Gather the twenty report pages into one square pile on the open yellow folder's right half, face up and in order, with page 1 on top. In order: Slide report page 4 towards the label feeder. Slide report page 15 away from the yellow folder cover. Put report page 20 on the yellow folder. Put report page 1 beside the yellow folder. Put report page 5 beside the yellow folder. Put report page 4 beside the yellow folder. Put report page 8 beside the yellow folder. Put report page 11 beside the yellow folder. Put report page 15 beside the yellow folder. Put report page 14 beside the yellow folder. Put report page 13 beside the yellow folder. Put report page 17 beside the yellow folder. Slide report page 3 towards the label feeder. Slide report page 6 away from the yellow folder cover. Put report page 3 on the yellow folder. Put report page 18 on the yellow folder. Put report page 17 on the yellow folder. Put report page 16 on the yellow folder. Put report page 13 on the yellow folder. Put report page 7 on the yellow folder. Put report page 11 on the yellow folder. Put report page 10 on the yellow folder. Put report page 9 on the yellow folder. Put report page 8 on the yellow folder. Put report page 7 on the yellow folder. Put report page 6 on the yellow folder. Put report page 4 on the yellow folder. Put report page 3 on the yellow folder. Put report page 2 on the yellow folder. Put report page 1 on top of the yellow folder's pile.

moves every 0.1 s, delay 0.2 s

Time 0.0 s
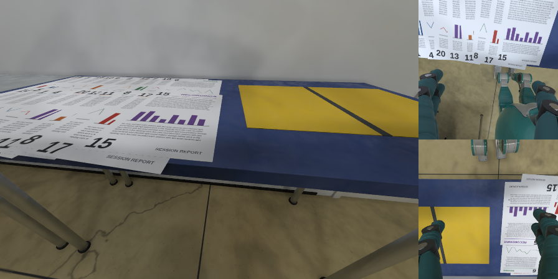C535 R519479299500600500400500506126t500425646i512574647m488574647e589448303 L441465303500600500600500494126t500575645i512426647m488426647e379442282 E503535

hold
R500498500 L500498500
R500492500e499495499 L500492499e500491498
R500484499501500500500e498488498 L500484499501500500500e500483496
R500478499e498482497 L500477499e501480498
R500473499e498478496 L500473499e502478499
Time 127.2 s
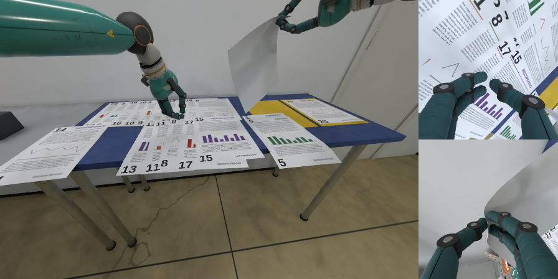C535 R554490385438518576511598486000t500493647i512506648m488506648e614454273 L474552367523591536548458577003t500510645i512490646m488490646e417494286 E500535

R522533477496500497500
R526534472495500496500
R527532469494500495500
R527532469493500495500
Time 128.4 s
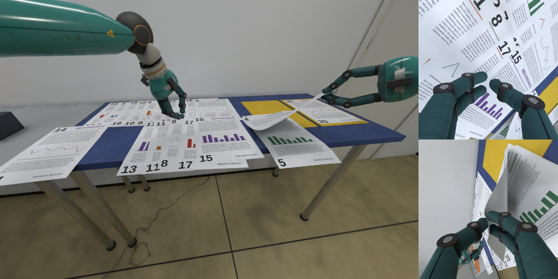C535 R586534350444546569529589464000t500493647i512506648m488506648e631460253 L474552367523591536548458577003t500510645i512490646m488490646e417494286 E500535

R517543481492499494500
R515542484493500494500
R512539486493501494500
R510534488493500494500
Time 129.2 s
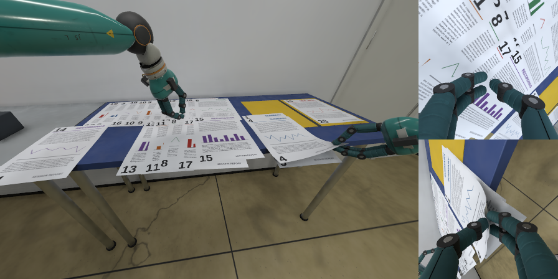C535 R598566336453567558542574448000t500493647i512506648m488506648e629468256 L474552367522591536548458577003t500510645i512490646m488490646e417494286 E500535

hold
R500501499
R501502498
R502502498t500506498i500496498m500496498
Rt500500498i500501498m500501498
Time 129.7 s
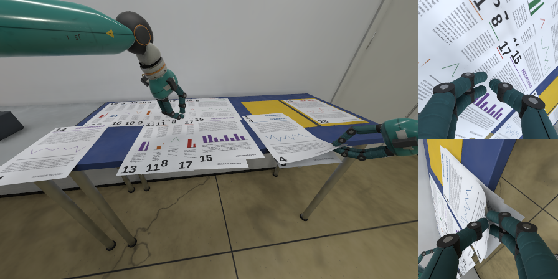C535 R598566336453567558542574448000t500493647i512506648m488506648e629468256 L474552367523591536548458577003t500510645i512490646m488490646e417494286 E500535

Rt500494498i500506498m500506498
Rt500492499i500508499m500507499
Rt500492500i500508500m500507500
Ri500505500m500504500
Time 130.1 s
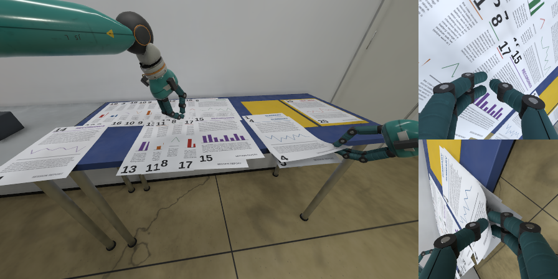C535 R599567336453567558542574448002t500490646i512509646m488509646e630469255 L474552367523591536548458577003t500510645i512490646m488490646e417494286 E500535

Rt500498500i500502500
hold
R506499492
R517497479
R524492471502499501500t500498500i500502500m500503500
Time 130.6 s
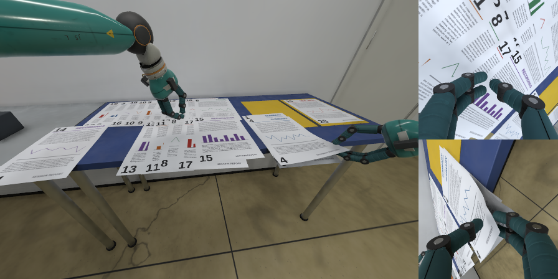C535 R599567336453567558542574448014t500484646i512515646m488514646e630469255 L474552367523591536548458577003t500510645i512490646m488490646e417494286 E500535

R523485471504498504500
R522479473506497506500m500502500
R521474474508496507500
R516478481507497505500
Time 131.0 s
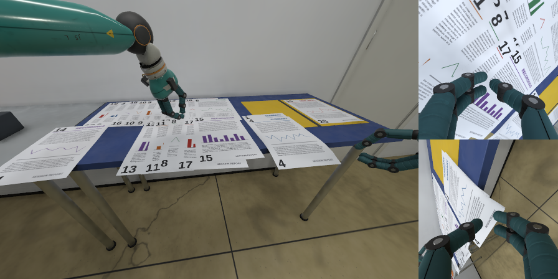C535 R607563325451564559541577451016t500483646i512516647m488516646e634465246 L474552367523591536548458577003t500510645i512490646m488490646e417494286 E500535

R507489491503498503500
hold
R500501501500500500500
hold
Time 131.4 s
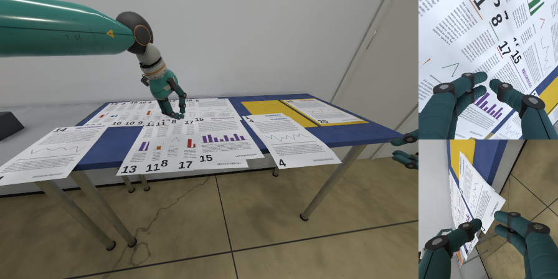C535 R614554317444555562537584459018t500482646i512517647m488517646e637461238 L474552367523591536548458577003t500510645i512490646m488490646e417494286 E500535

R500500500
B500499499
B501499490
B503498473
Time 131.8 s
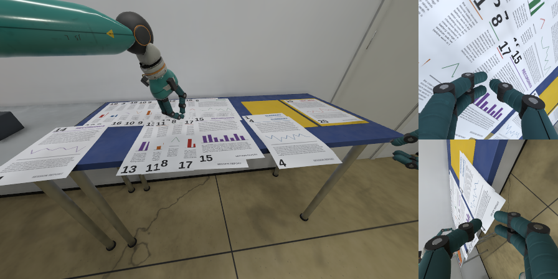C535 R614554317444555562537584459018t500482646i512517647m488517646e637461238 L474552367523591536548458577003t500510645i512490646m488490646e417494286 E500535

B505497456
B506496444
B506495441
B506496445
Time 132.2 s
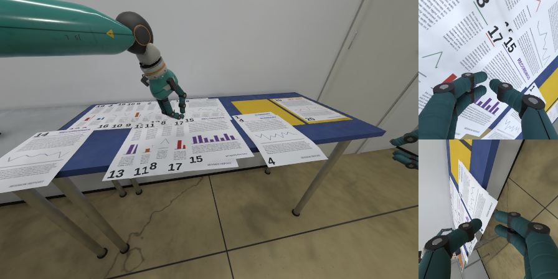C535 R614554317444555562537584459018t500482646i512517647m488517646e638461238 L474552367523591536548458577003t500510645i512490646m488490646e417494286 E500535

B505497457
B503498474
hold
hold
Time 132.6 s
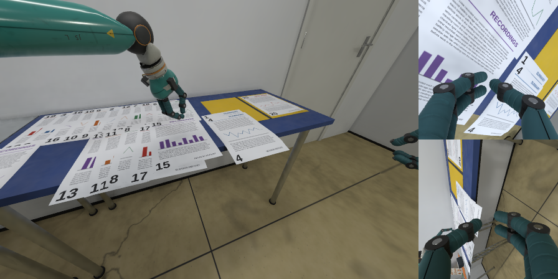C535 R614554317444555562537584459018t500482646i512517647m488517646e637461238 L474552367522591536548458577003t500510645i512490646m488490646e417494286 E500535

hold
hold
hold
R479508498501499501500
